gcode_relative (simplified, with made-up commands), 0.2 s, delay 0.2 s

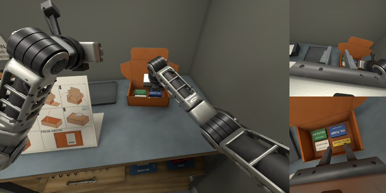R 627 -55 970, 46 -3 -89, -7 -100 0, 40. L 517 171 1213, 94 -1 -34, -1 -100 0, 40. Base. Head 0 41. Camera 124 0 1361, 75 0 -66, 0 -100 0

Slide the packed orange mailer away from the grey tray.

T1 G91 G1 X7.8 Y-28.3 Z-7.3 A-0.1 B-0.5 C0.3 S39.7
